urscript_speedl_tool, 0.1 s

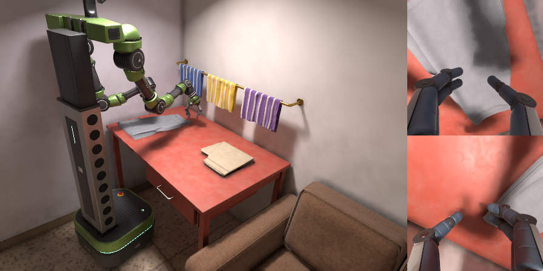R -43 856 1911, -2 100 -1, -99 -2 14, 44, tips 0 -31 145, 12 30 146, -12 30 146. L -356 843 1954, 0 100 -1, -2 1 100, 44, tips 0 31 146, 12 -30 147, -12 -30 147. Base. Camera 1747, 2 47 88, 100 -4 0

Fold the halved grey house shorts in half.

speedl(in_tool([-0.045, 0.027, 0.021, -0.04, 0.02, -0.47]), a=5) # right
rq_move(165) # right
set_thumb([0.000, 0.000, 0.000]) # right
set_index([0.000, 0.000, 0.000]) # right
set_middle([0.000, 0.000, 0.000]) # right
speedl(in_tool([-0.099, 0.097, 0.011, 0.01, 0.00, 0.38]), a=5) # left
rq_move(166) # left
set_thumb([0.000, 0.000, 0.000]) # left
set_index([0.000, 0.000, 0.000]) # left
set_middle([0.000, 0.000, 0.000]) # left
set_base([0.000, 0.000, 0.00])
